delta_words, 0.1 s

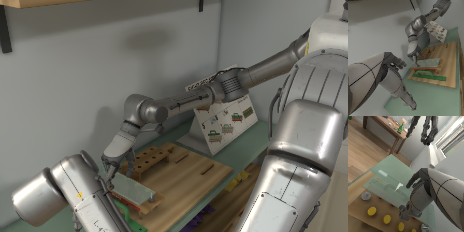R -151 640 858, 0 100 0, -61 -1 -79, 38, tips 13 14 128, 17 87 130, 6 49 68, -11 47 60. L -205 540 643, 6 93 35, 12 34 -93, 104, tips 9 10 133, 25 -112 135, 7 -113 135, -11 -113 131. Camera 759, 1 44 90, 100 -2 0

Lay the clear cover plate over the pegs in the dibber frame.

R right 2 away 2 close 15t502516497i501484497m500500500r500500500 L right 0
